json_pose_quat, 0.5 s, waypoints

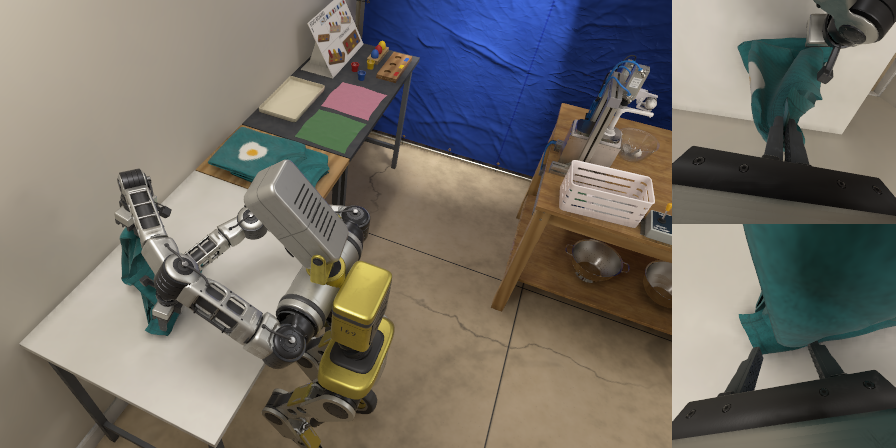R 494 156 43, 21 3 -98, 17 -99 0, 62. L 589 75 317, 21 -1 -98, 7 100 0, 5. Base. Camera -274 738 1385, 25 -64 -73, -91 -41 4
{"right": {"position": [0.494, 0.156, 0.043], "rotation": [0.009, -0.991, -0.084, -0.105], "gripper": 0.062}, "left": {"position": [0.589, 0.075, 0.317], "rotation": [0.103, 0.033, 0.994, -0.003], "gripper": 0.005}, "base": [0.000, 0.000, 0.000]}

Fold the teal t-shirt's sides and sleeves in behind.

{"right": {"position": [0.499, 0.158, 0.015], "rotation": [0.009, -0.991, -0.084, -0.106]}, "left": {"rotation": [0.104, 0.034, 0.994, -0.003], "gripper": 0.000}}
